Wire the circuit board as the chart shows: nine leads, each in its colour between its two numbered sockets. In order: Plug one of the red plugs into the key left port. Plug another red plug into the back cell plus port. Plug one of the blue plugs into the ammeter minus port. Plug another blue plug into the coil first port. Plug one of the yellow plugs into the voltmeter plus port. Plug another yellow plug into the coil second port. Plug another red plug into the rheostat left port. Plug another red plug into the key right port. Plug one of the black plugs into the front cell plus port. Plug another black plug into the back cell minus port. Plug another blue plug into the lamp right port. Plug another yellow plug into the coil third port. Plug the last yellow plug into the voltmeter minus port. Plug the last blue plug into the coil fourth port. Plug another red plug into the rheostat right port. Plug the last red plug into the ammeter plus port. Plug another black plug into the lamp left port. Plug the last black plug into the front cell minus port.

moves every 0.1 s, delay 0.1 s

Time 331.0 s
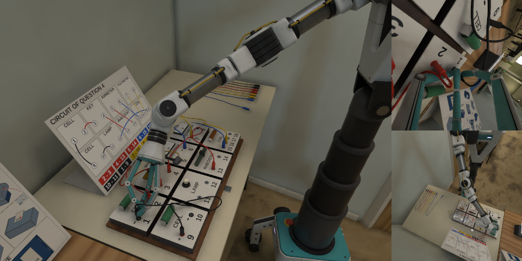C536 R457660371476563426488422438020t500489700i513511697m518490679e551573457

Rt500517493i509503499
Rt500517493i509502499
Rt500512495i507501499
Rt500500501i500500501
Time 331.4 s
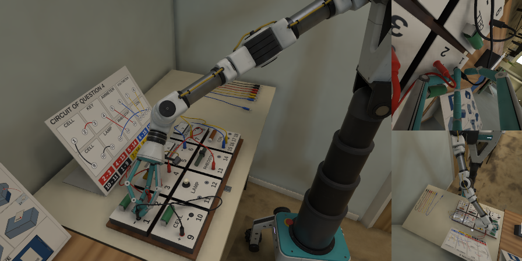C536 R457660372476563426488422438023t500505694i524514696m519492678e551573458

Rt500495503i497499502
Rt500494503i496498502
hold
Ri499499501
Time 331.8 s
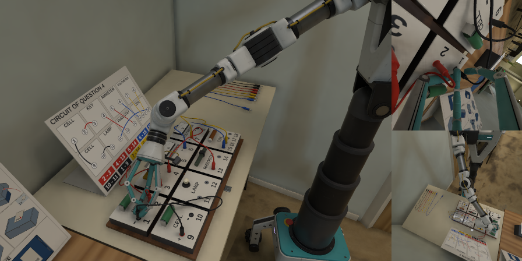C536 R457660372476563426488422438018t500500697i522513699m518490678e551573458

Rt500499500
hold
hold
hold
